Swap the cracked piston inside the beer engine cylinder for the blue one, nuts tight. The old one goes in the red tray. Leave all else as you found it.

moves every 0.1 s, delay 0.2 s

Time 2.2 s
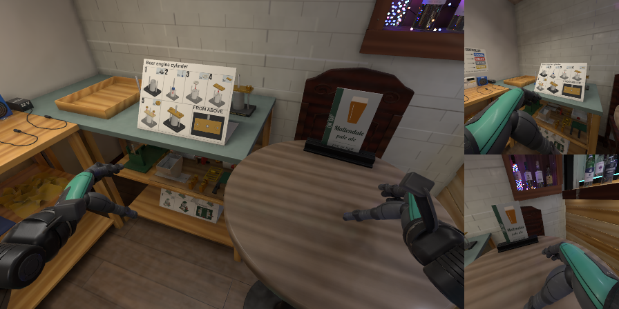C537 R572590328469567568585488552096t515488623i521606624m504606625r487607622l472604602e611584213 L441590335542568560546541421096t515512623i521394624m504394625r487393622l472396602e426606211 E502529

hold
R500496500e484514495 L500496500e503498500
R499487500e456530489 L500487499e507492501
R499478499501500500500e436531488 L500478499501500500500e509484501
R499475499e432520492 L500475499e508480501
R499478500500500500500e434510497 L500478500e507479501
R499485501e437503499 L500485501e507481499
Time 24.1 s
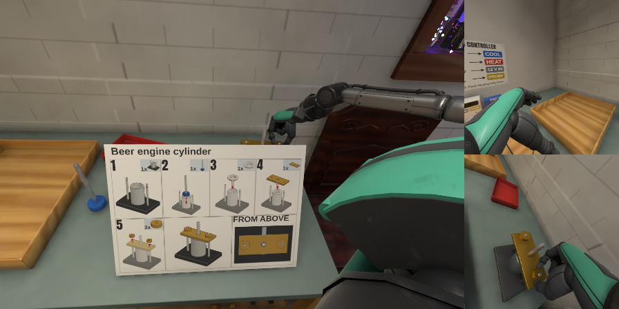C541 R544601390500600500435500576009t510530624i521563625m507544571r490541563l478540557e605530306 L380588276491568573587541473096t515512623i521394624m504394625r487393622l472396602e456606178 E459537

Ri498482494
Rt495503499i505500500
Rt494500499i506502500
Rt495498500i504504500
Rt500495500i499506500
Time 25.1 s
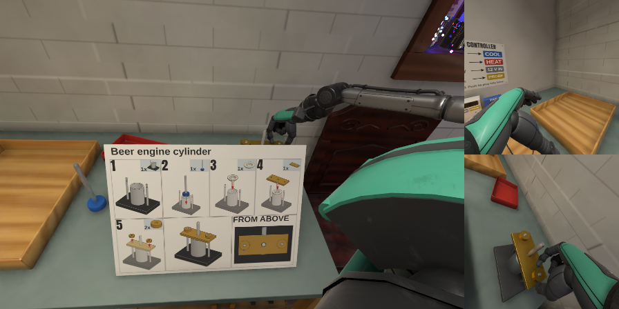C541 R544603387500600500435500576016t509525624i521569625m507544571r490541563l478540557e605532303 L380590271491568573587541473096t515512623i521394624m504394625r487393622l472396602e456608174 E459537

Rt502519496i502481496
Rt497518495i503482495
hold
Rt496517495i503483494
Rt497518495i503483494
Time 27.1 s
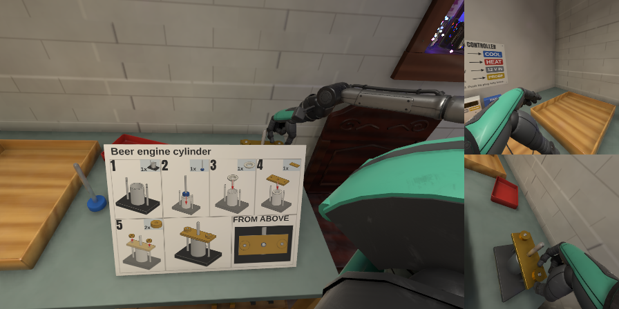C541 R544603387500600500435500576018t515524624i516570625m507544571r490541563l478540557e605532303 L380590271491568573587541473096t515512623i521394624m504394625r487393622l472396602e456608174 E459537

Rt501519496i503480496
Rt497517496i503483495
hold
Rt497518495i504483494
Rt497519495i504482494
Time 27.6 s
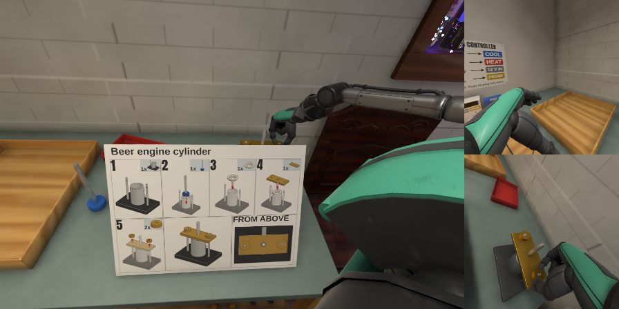C541 R544601391500600500435500576011t515529624i516564626m507544571r490541563l478540557e605530306 L380588276491568573587541473096t515512623i521394624m504394625r487393622l472396602e456606178 E459537

Rt498520495i504482494
Rt499521496i502482494
Rt501522496i501482494
Ri499482494
Rt505521496
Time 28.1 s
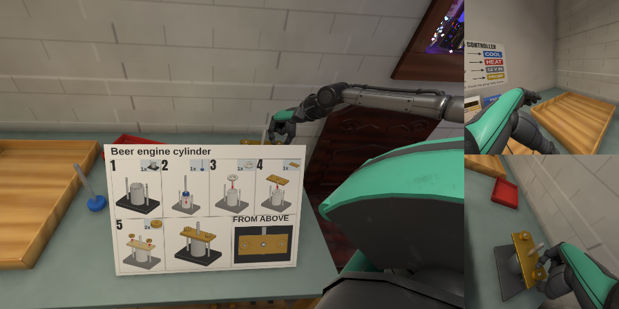C541 R544601390500600500435500576008t506530624i524561625m507544571r490541563l478540557e605530306 L380588276491568573587541473096t515512623i521394624m504394625r487393622l472396602e456606178 E459537

Rt496502500i504501500
Rt495499500i506504500
Rt496497500i504505501
Rt502495500i499507501
Rt511492500i490509500
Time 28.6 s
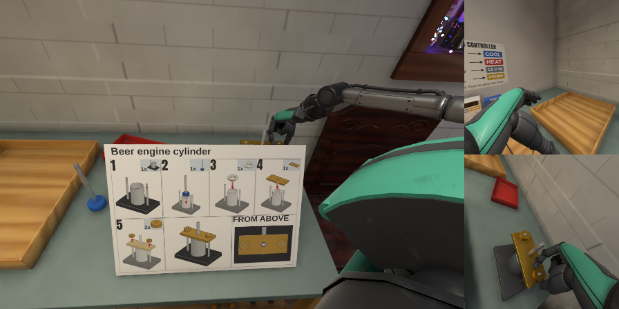C541 R544601391500600500435500576005t499532624i531560625m507544571r490541563l478540557e605530306 L380588276491568573587541473096t515512623i521394624m504394625r487393622l472396602e456606178 E459537

Rt516492500i484508500
Rt516496500i486504500
Rt509503499i492496499
Rt504513497i499486497
Rt501519495i502480495
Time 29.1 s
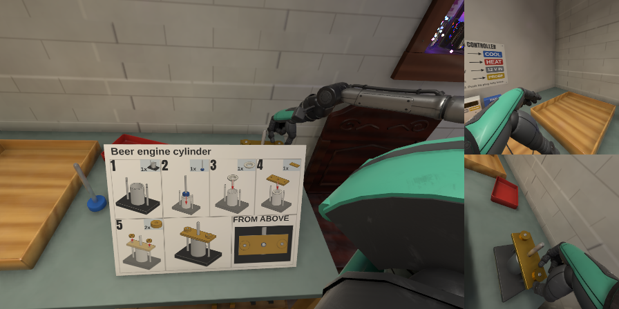C541 R544603387500600500435500576018t515524625i516570626m507544571r490541563l478540557e605532303 L380590271491568573587541473096t515512623i521394624m504394625r487393622l472396602e456608174 E459537

Rt497517495i503482495
Rt497517495
Rt496517495i503483494
Rt497518495i504483494
Rt497520495i504482494
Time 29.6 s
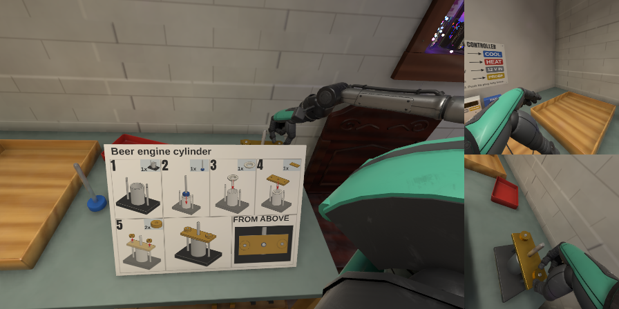C541 R544603387500600500435500576011t515528624i516564625m507544571r490541563l478540557e605532303 L380590271491568573587541473096t515512623i521394624m504394625r487393622l472396602e456608174 E459537

Rt498521495i504482494
Rt499522496
Ri501482495
Rt503522496i499482495
Rt495503499i505498500
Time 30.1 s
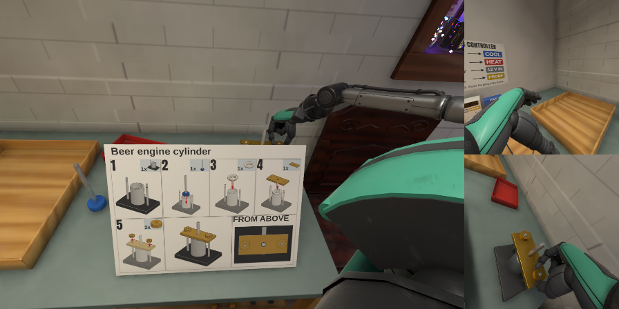C541 R544601390500600500435500576007t507531624i524561625m507544571r490541563l478540557e605530306 L380588276491568573587541473096t515512623i521394624m504394625r487393622l472396602e456606178 E459537

Rt494500500i505502500
Rt494499499i504504500
Rt498496500i500506500
Rt507493500i493508500
Rt515491500i486508500
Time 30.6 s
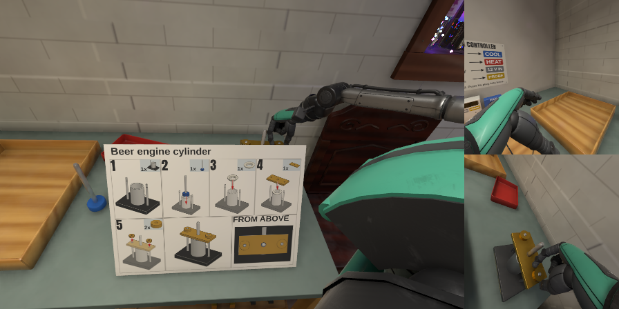C541 R544603387500600500435500576005t498532624i532561625m507544571r490541563l478540557e605532302 L380590271491568573587541473096t515512623i521394624m504394625r487393622l472396602e456608174 E459537

Rt517494500i484506500
Rt512500499i490500500
Rt506509498i497490498
Rt502518496i501482496
Rt501519495i502481495
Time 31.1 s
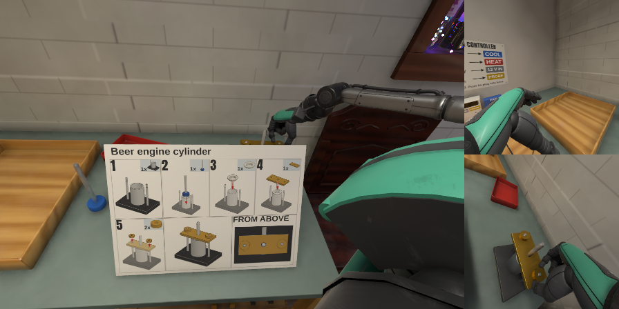C541 R544603387500600500435500576017t516525624i515569625m507544571r490541563l478540557e605532303 L380590271491568573587541473096t515512623i521394624m504394625r487393622l472396602e456608174 E459537

Rt497516496
Rt496517496i504482495
Rt496517495
Rt497519495i505482494
Rt499520495i504482494
Rt499521496i503482494
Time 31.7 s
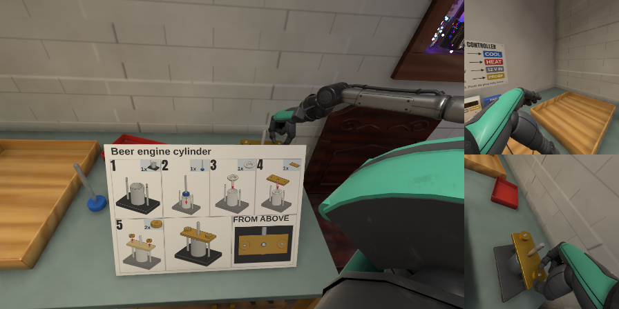C541 R544601390500600500435500576011t513529624i517564625m507544571r490541563l478540557e605530306 L380588276491568573587541473096t515512623i521394624m504394625r487393622l472396602e456606178 E459537

Rt501521496i501481494
Rt503521496
Rt505520496i497483494
Rt496500500i503501500
Rt495498500i505504500
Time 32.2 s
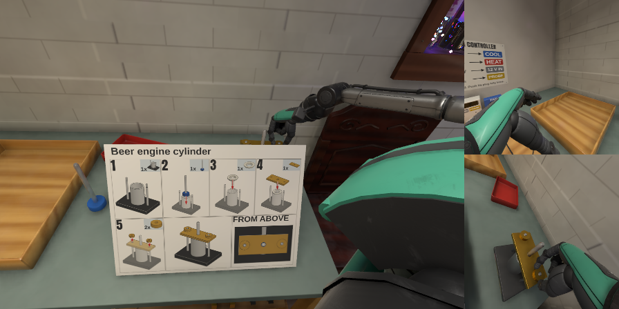C541 R544601390500600500435500576003t503533624i527559625m507544571r490541563l478540557e605530306 L380588276491568573587541473096t515512623i521394624m504394625r487393622l472396602e456606178 E459537

Rt497496500i503506500
Rt504493500i497508500
Rt512491500i489509500
Rt517492500i484507501
Rt514497500i487503501
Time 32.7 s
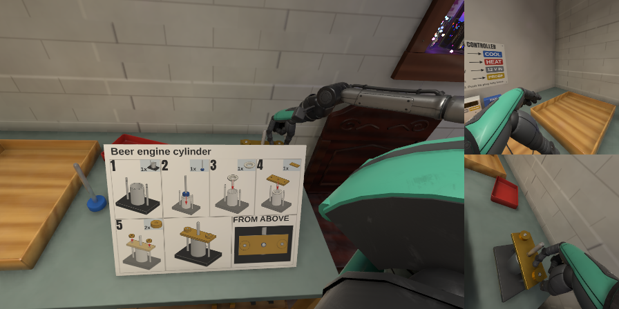C541 R542603386500600500434500576008t499531624i531563625m507544571r490541563l478540557e604532301 L379590269490568573587541473096t515512623i521394624m504394625r487393622l472396602e456608172 E459537

Rt508506499i493494499
Rt504515497i500484497
Rt502520495i503480495
Rt497517495i503483495
Ri503483495
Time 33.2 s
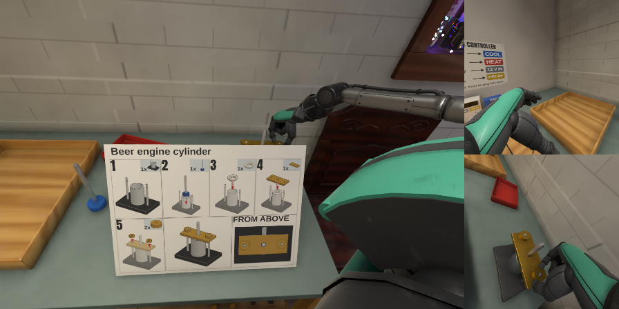C541 R544603387500600500435500576012t516528624i515565625m507544571r490541563l478540557e605532302 L380590271491568573587541473096t515512623i521394624m504394625r487393622l472396602e456608174 E459537

Rt496517495i503483494
Rt497519495i504482494
Rt498520495i504482494
Rt499521495i504482494
Rt500522496i502482494
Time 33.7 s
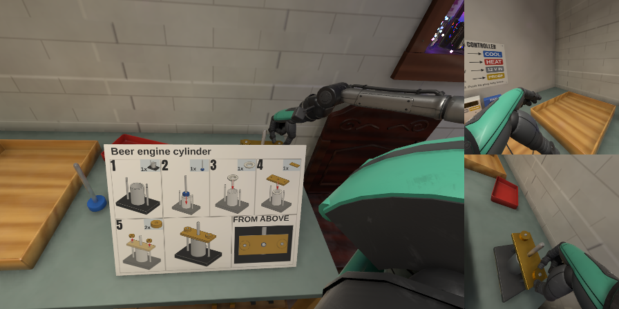C541 R544601390500600500435500576011t512528624i518564625m507544571r490541563l478540557e605530306 L380588276491568573587541473096t515512623i521394624m504394625r487393622l472396602e456606178 E459537

Rt502522496i500482494
Ri497482494
Rt497502500i504500501
Rt495499500i505503500
Rt496498500i505505500
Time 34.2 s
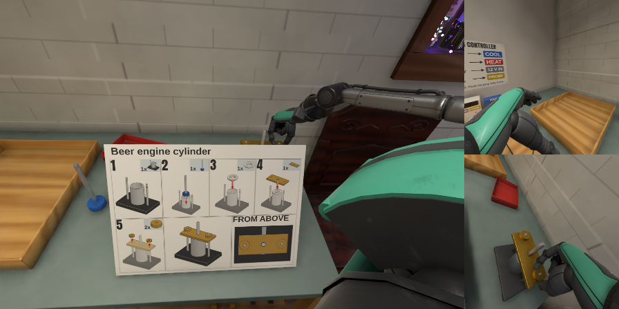C541 R544601390500600500435500576003t502533624i527558625m507544571r490541563l478540557e605530306 L380588276491568573587541473096t515512623i521394624m504394625r487393622l472396602e456606178 E459537

Rt501496500i500507500
Rt509493500i492509500
Rt516492500i485508500
Rt516494500i485505500
Rt511501499i491498500
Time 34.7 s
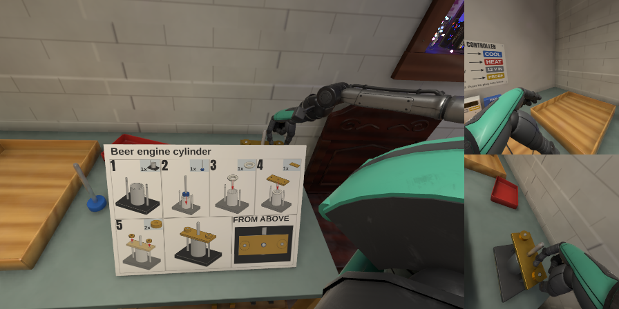C541 R542603386500600500434500576011t501529624i529565625m507544571r490541563l478540557e604532301 L379590269490568573587541473096t515512623i521394624m504394625r487393622l472396602e456608172 E459537

Rt505511498i498488498
Rt502519496i502481496
Rt497518496i503481495
hold
Rt496517495
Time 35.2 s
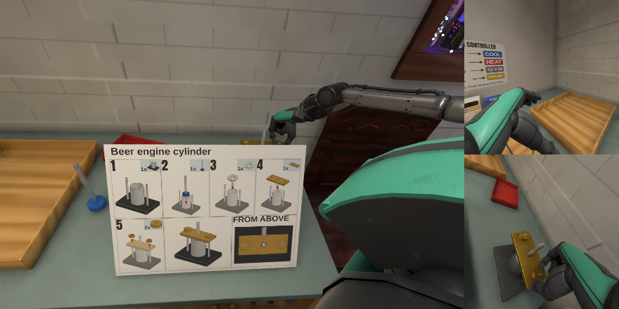C541 R542603386500600500434500576012t517528624i516565625m507544571r490541563l478540557e604532302 L379590269490568573587541473096t515512623i521394624m504394625r487393622l472396602e456608172 E459537

Rt497518495i503483494
Rt497519495i504482494
Rt498520495i504482494
Rt499521495i503482494
Rt500522496i500482494
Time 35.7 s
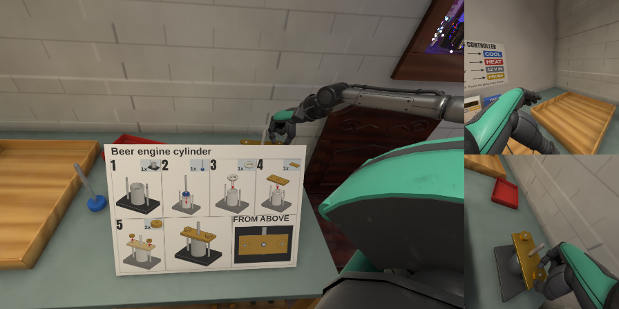C541 R544601390500600500435500576010t512529624i519563625m507544571r490541563l478540557e605530306 L380588276491568573587541473096t515512623i521394624m504394625r487393622l472396602e456606178 E459537

Ri498482494
Rt495503500i503499500
Rt495501500i505502501
Rt494499499i505504500
Rt498497499i502505500
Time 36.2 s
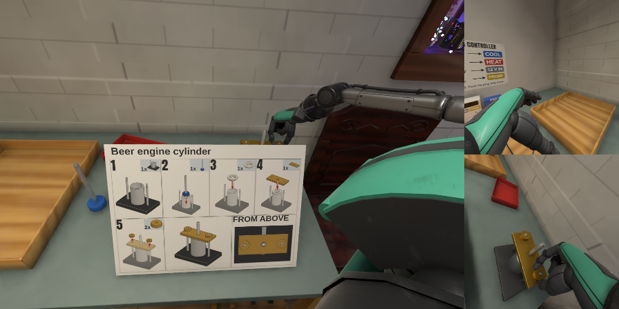C541 R544601390500600500435500576003t503533624i528558625m507544571r490541563l478540557e605530306 L380588276491568573587541473096t515512623i521394624m504394625r487393622l472396602e456606178 E459537

Rt505493500i495507500
Rt513491500i487508500
Rt517493500i483507500
Rt513498500i488501500
Rt507508499i495492499
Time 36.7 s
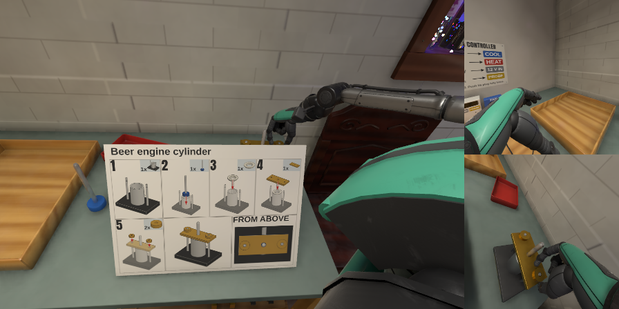C541 R542603386500600500434500576014t504527624i527567625m507544571r490541563l478540557e604532301 L379590269490568573587541473096t515512623i521394624m504394625r487393622l472396602e456608172 E459537

Rt503517497i501483497
Rt502520495i503481495
Rt497517495i503482495
Ri503482494
Rt496517495i504482494
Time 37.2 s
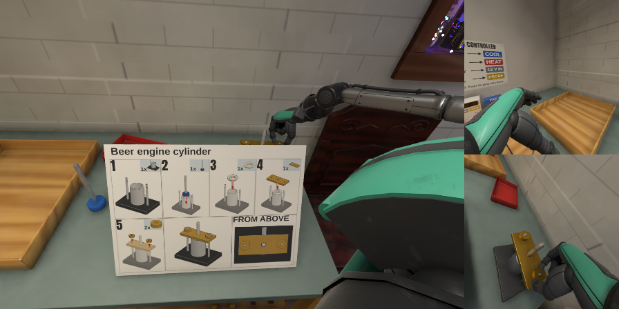C541 R542603386500600500434500576011t517529624i515565625m507544571r490541563l478540557e604532301 L379590269490568573587541473096t515512623i521394624m504394625r487393622l472396602e456608172 E459537

Rt497519495i504482494
Rt498520495i504482494
Rt500521496i503481494
Rt501521496
Rt503521496i500481494
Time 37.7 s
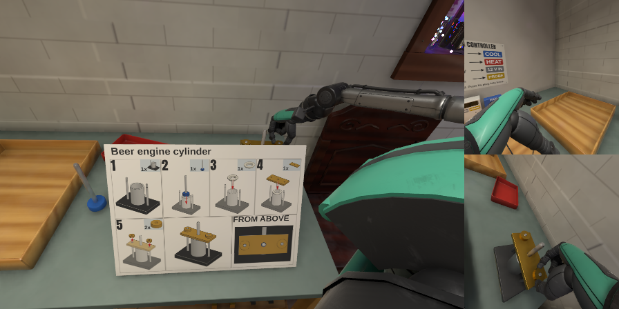C541 R544601390500600500435500576009t509530624i520563625m507544571r490541563l478540557e605530306 L380588276491568573587541473096t515512623i521394624m504394625r487393622l472396602e456606178 E459537

Rt505521496
Rt496501500i504500500
Rt495498500i505503500
Rt496497500i504505500
Rt502494500i499507500
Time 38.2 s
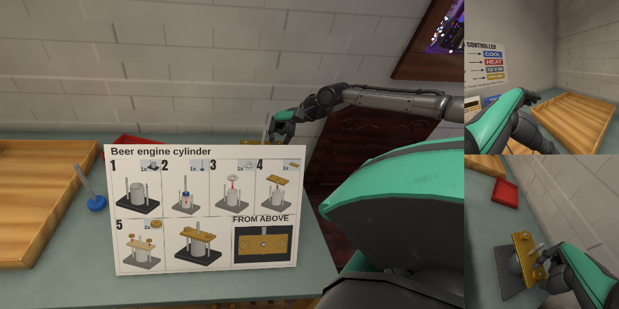C541 R544601390500600500435500576002t501534624i528558625m507544571r490541563l478540557e605530306 L380588276491568573587541473096t515512623i521394624m504394625r487393622l472396602e456606178 E459537

Rt511492500i491509500
Rt517492500i485508500
Rt516496499i486504500
Rt510503499i492496500
Rt504513498i499486498
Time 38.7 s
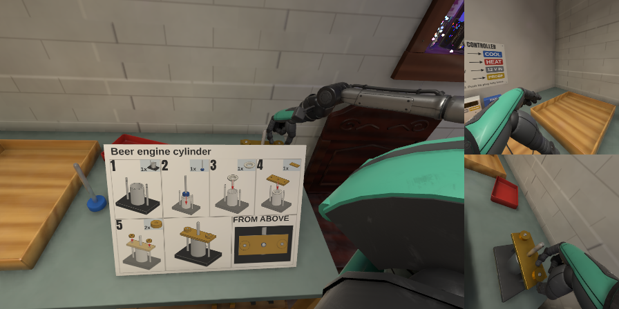C541 R542603386500600500434500576017t511525624i520570625m507544571r490541563l478540557e604532301 L379590269490568573587541473096t515512623i521394624m504394625r487393622l472396602e456608172 E459537

Rt501519496i502480496
Rt497517496i503482495
Rt496517495
Ri503483494
Rt497518495i503483494
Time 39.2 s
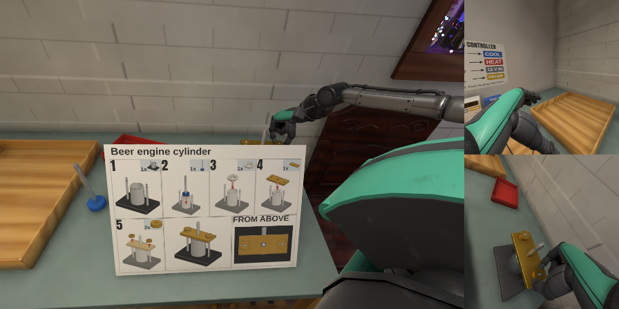C541 R544603387500600500435500576011t516529624i516564625m507544571r490541563l478540557e605532303 L380590271491568573587541473096t515512623i521394624m504394625r487393622l472396602e456608174 E459537

Rt498519495i504482494
Rt498521495i504482494
Rt499522496
Rt501522496i500482494
Rt504522496i498482494
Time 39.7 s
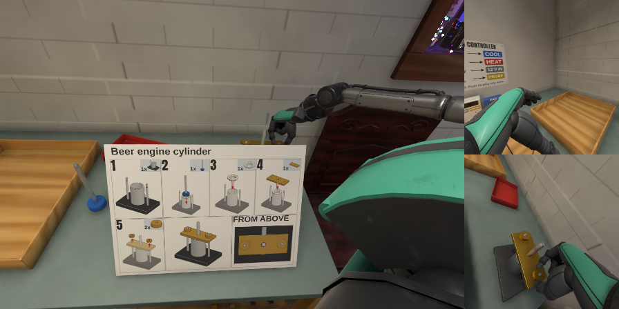C541 R544601390500600500435500576009t509529624i522562625m507544571r490541563l478540557e605530306 L380588276491568573587541473096t515512623i521394624m504394625r487393622l472396602e456606178 E459537

Rt496503499i504499500
Rt495500500i505502501
Rt495498500i505504500
Rt499496500i501506500
Rt507493500i493508500
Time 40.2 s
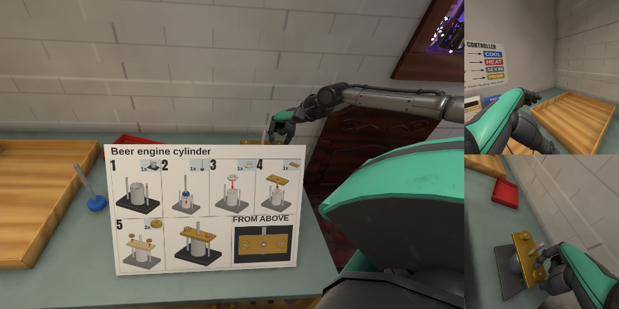C541 R544601390500600500435500576004t500533624i529559625m507544571r490541563l478540557e605530306 L380588276491568573587541473096t515512623i521394624m504394625r487393622l472396602e456606178 E459537

Rt515492500i486509500
Rt517494500i484506500
Rt513500499i490500499
Rt506509498i496490498
Rt502517496i501482496
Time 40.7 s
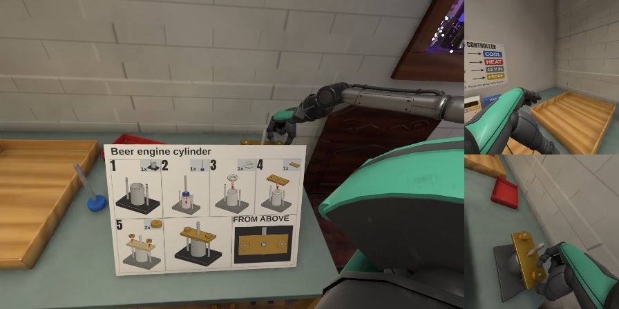C541 R544603387500600500435500576018t513524624i517570625m507544571r490541563l478540557e605532303 L380590271491568573587541473096t515512623i521394624m504394625r487393622l472396602e456608174 E459537

Rt501519496i503481496
Rt496517495
Rt496517495i504483495
Rt496518495i504483494
Rt497519495i504482494
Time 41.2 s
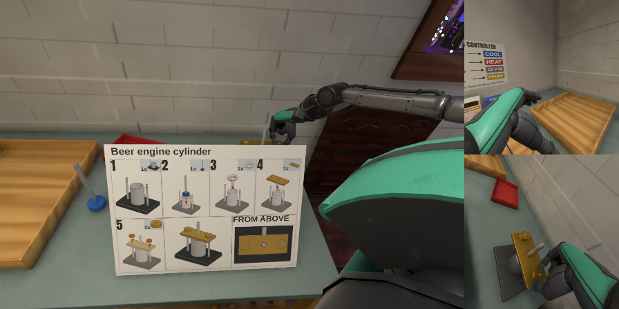C541 R544603387500600500435500576011t516529624i516564625m507544571r490541563l478540557e605532303 L380590271491568573587541473096t515512623i521394624m504394625r487393622l472396602e456608174 E459537

Rt498520495i503482494
Rt499521495i502482494
Rt500522496i500482494
Ri498482494
Rt504521496
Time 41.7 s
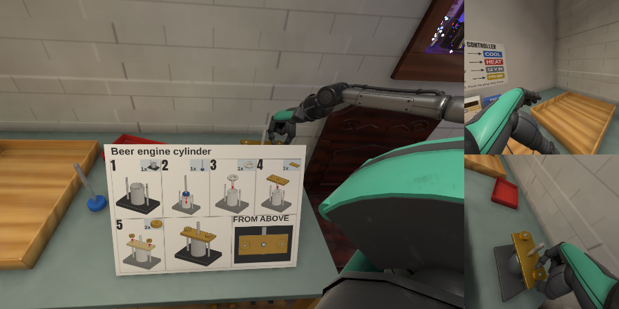C541 R544601390500600500435500576008t508530624i524561625m507544571r490541563l478540557e605530306 L380588276491568573587541473096t515512623i521394624m504394625r487393622l472396602e456606178 E459537

Rt495501500i504501501
Rt494499500i506504501
Rt496497499i504505500
Rt503494500i497508500
Rt512492500i489509500
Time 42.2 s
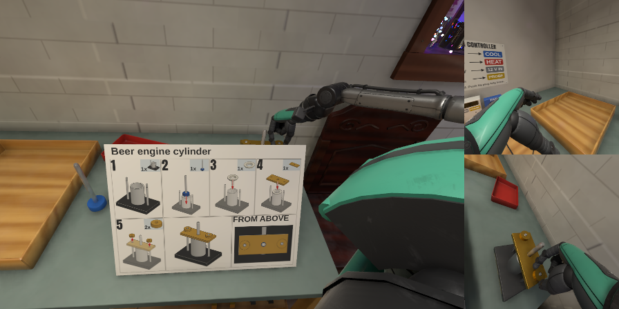C541 R544601391500600500435500576004t500533625i530559626m507544571r490541563l478540557e605530306 L380588276491568573587541473096t515512623i521394624m504394625r487393622l472396602e456606178 E459537

Rt517492500i484507500
Rt515497500i487502500
Rt508505499i493494499
Rt503515497i500485497
Rt501520495i503480495
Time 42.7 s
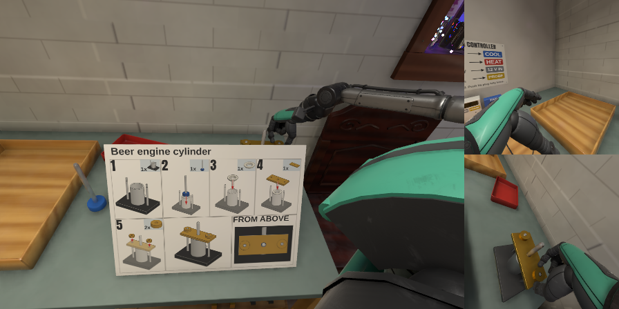C541 R544603387500600500435500576018t514524624i517570626m507544571r490541563l478540557e605532303 L380590271491568573587541473096t515512623i521394624m504394625r487393622l472396602e456608174 E459537

Rt497517495i503482495
hold
Rt496517495i503482494
Rt497518495i504482494
Rt498520495i505482494
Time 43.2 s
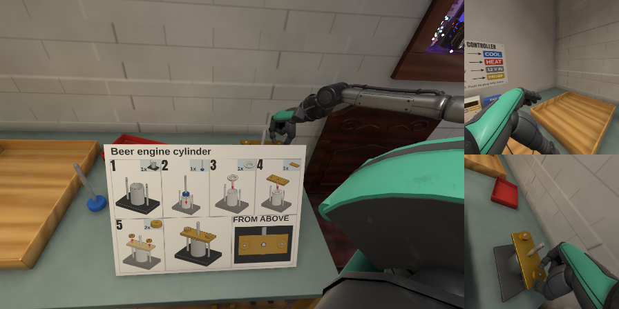C541 R544603387500600500435500576011t514529624i516565625m507544571r490541563l478540557e605532302 L380590271491568573587541473096t515512623i521394624m504394625r487393622l472396602e456608174 E459537

Rt499521495i504481494
Rt500521496i502481494
Rt503521496
Rt505521496i498482494
Rt496502500i504500500
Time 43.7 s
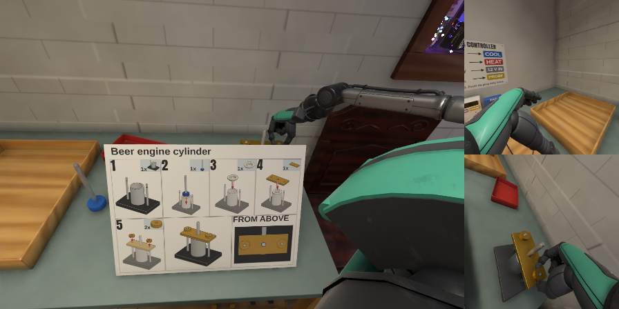C541 R544601390500600500435500576007t505531624i524561625m507544571r490541563l478540557e605530306 L380588276491568573587541473096t515512623i521394624m504394625r487393622l472396602e456606178 E459537

Rt495499500i506502500
Ri504504500
Rt501495500i500506500
Rt509492500i492509500
Rt515491500i485508500
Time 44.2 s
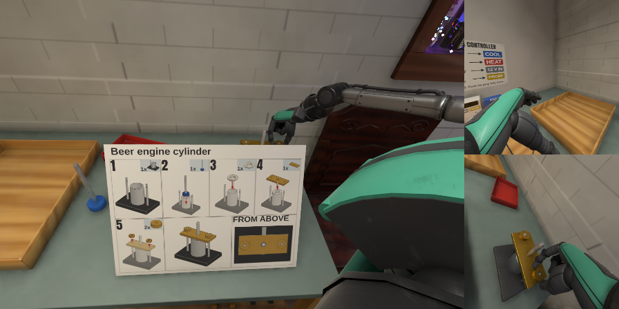C541 R544601391500600500435500576005t498533624i532560625m507544571r490541563l478540557e605530306 L380588276491568573587541473096t515512623i521394624m504394625r487393622l472396602e455606178 E459537

Rt516494500i485506500
Rt511501499i491498500
Rt505511498i497488498
Rt502519496i502481496
Rt497518496i503482495
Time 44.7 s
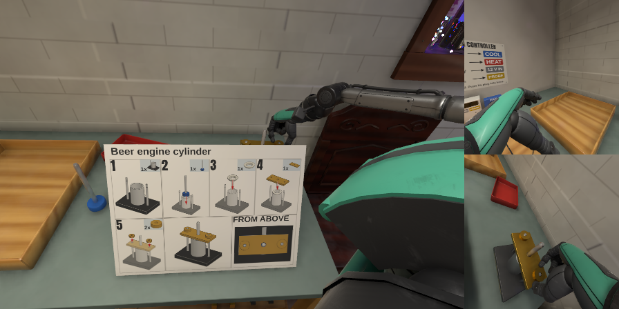C541 R544603387500600500435500576018t516524624i516570625m507544571r490541563l478540557e605532303 L380590271491568573587541473096t515512623i521394624m504394625r487393622l472396602e456608174 E459537

Ri503483495
Rt497517495
Rt497518495i503483494
Rt497519495i504482494
Rt497520495i504482494
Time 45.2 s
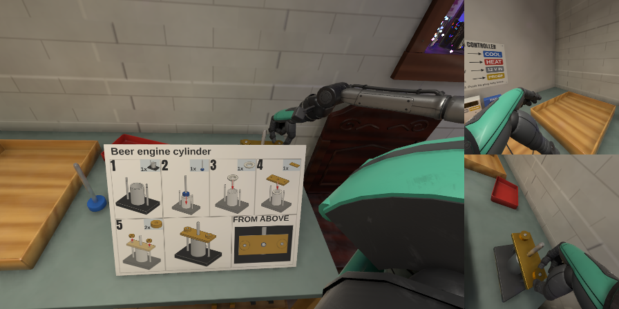C541 R544601390500600500435500576011t514529624i516564625m507544571r490541563l478540557e605530306 L380588276491568573587541473096t515512623i521394624m504394625r487393622l472396602e456606178 E459537

Rt499521495i503482494
Rt502522496i501482494
Rt503522496i499482494
Rt507517498i498486496
Rt504510499i499493498
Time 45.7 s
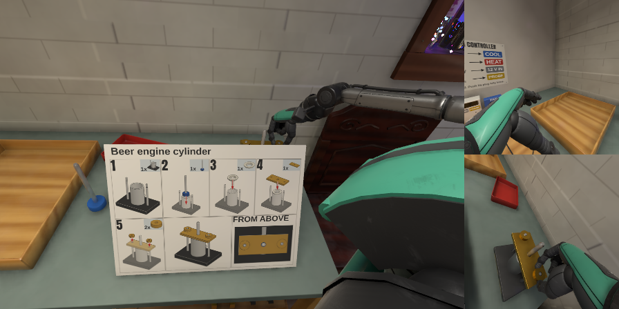C541 R544601390500600500435500576006t505531624i526560625m507544571r490541563l478540557e605530306 L380588276491568573587541473096t515512623i521394624m504394625r487393622l472396602e456606178 E459537

Rt498501500i503502500
Rt495498500i505505501
Rt497496500i501507501
Rt505493499i495509500
Rt513492500i487509500
